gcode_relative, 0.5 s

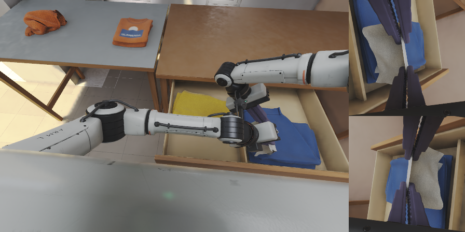R 425 -313 166, -29 -73 -62, 1 64 -77, 5. L 352 -310 167, 18 -75 -63, -1 -65 76, 4. Base. Head 6 60. Camera 136 6 670, 50 5 -87, 10 -100 0

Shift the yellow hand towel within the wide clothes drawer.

T1 G91 G1 X0.2 Y1.0 Z-13.2 A0.0 B0.1 C0.4 S0.0
T2 G91 G1 X0.0 Y0.5 Z-14.9 A-0.5 B-0.1 C-0.3 S2.9
